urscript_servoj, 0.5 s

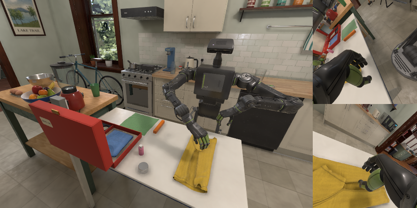R joints 78 14 -83 56 108 -48 -39, 602 39 902, 2 18 -98, 35 92 18, 36, tips 15 21 124, 21 72 125, 4 73 125, -12 73 122, -28 74 109. L joints 56 63 -62 131 90 -64 -24, 317 146 903, 1 3 -100, -9 100 3, 36, tips 15 -21 124, 21 -72 125, 4 -73 125, -12 -73 122, -28 -75 109. Torso joints 394. Base. Camera 1270 83 1469, -80 -40 -45, -45 89 1
servoj([1.3623, 0.2502, -1.4402, 0.9784, 1.8889, -0.8402, -0.6875]) # right
rq_move(158) # right
set_thumb([0.015, 0.021, 0.124]) # right
set_index([0.021, 0.072, 0.125]) # right
set_middle([0.004, 0.073, 0.125]) # right
set_ring([-0.012, 0.073, 0.122]) # right
set_little([-0.028, 0.074, 0.109]) # right
servoj([0.9714, 1.1029, -1.0868, 2.2865, 1.5646, -1.1180, -0.4210]) # left
rq_move(158) # left
set_thumb([0.015, -0.021, 0.124]) # left
set_index([0.021, -0.072, 0.125]) # left
set_middle([0.004, -0.073, 0.125]) # left
set_ring([-0.012, -0.073, 0.122]) # left
set_little([-0.028, -0.075, 0.109]) # left
set_torso([0.394])
set_base([0.000, 0.000, 0.0000])

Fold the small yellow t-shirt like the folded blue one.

servoj([1.3649, 0.2554, -1.4438, 0.9931, 1.8839, -0.8360, -0.6764]) # right
set_thumb([0.014, 0.020, 0.124]) # right
set_middle([0.004, 0.072, 0.125]) # right
set_little([-0.028, 0.075, 0.109]) # right
servoj([0.9699, 1.1093, -1.0855, 2.2947, 1.5645, -1.1153, -0.4194]) # left
rq_move(157) # left
set_base([0.002, -0.001, 0.0006])
